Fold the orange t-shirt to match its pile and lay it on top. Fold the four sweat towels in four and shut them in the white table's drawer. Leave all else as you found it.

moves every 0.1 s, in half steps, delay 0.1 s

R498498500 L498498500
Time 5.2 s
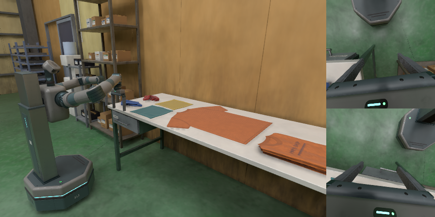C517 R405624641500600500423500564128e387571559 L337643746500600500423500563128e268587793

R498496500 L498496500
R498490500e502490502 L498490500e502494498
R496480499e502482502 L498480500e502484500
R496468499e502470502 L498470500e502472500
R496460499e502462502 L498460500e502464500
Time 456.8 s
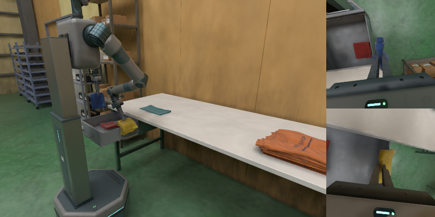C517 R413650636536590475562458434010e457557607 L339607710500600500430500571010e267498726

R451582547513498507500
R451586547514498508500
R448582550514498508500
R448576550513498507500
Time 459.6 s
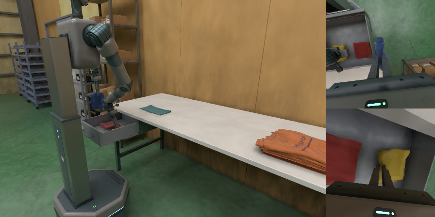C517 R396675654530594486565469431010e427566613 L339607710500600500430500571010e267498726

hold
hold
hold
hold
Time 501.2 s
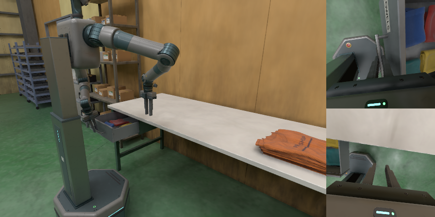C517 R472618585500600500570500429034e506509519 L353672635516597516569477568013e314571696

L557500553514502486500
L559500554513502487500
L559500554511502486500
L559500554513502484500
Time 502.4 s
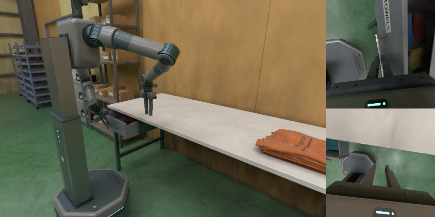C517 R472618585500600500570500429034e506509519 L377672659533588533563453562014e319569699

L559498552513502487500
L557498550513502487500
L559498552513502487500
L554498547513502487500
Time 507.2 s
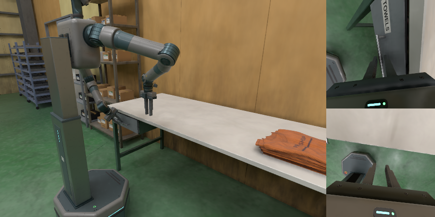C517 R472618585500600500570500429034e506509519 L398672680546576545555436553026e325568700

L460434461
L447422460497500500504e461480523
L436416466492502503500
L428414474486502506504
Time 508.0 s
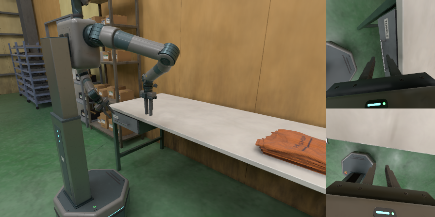C517 R472618585500600500570500429034e506509519 L378647671542584534560446560042e310557711

L433414532473502519500
L434416539472502520503
L434420548472502523500
L434426550473502522500
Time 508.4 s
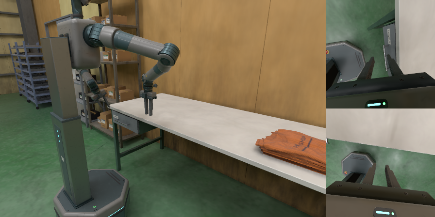C517 R472618585500600500570500429034e506509519 L366631678530594517566466567048e296534726

L441436549478502520500
L452448540480502517500
L469466526
L485482513494500506503
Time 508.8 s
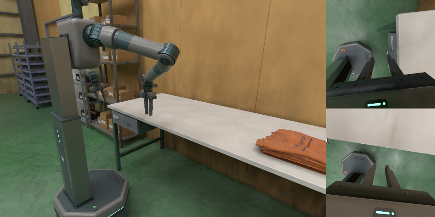C517 R472618585500600500570500429034e506509519 L358622685521597506569480569048e288519730

hold
hold
L501500499500500500500
hold
hold
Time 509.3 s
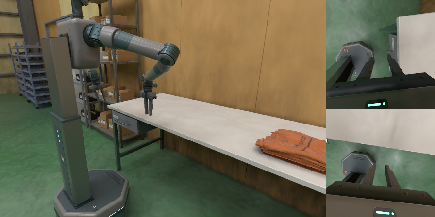C517 R472618585500600500570500429034e506509519 L356621686520598505570482569051e286516731

hold
E498499
E483491
E454477
E419459
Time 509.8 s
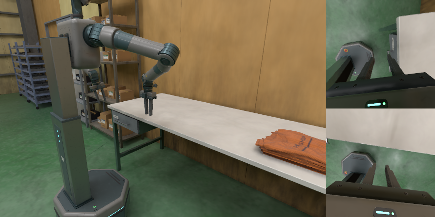C517 R472618585500600500570500429034e506509519 L357621686520598505570482569051e286516731

E388444
E370435
E368434
L498498499 E382441
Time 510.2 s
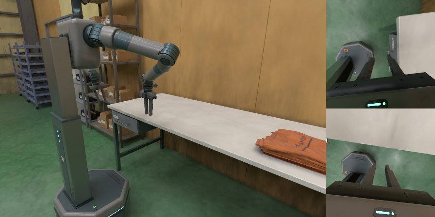C517 R472618585500600500570500429034e506509519 L357621686520598505570482569051e286516731

E411456
hold
hold
hold
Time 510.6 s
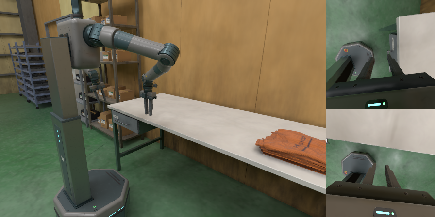C517 R472618585500600500570500429034e506509519 L357621686520598505570482569051e286516731

hold
hold
hold
hold
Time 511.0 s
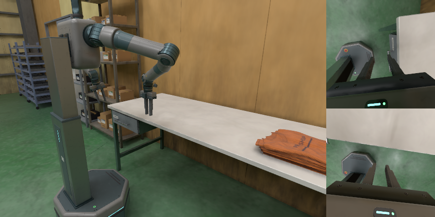C517 R472618585500600500570500429034e506509519 L357621686520598505570482569051e286516731

hold
hold
hold
hold
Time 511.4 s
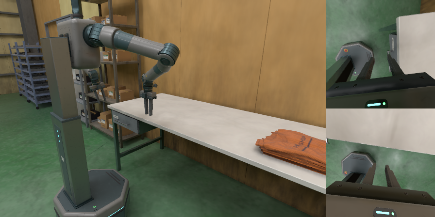C517 R472618585500600500570500429034e506509519 L357621686520598505570482569051e286516731

done
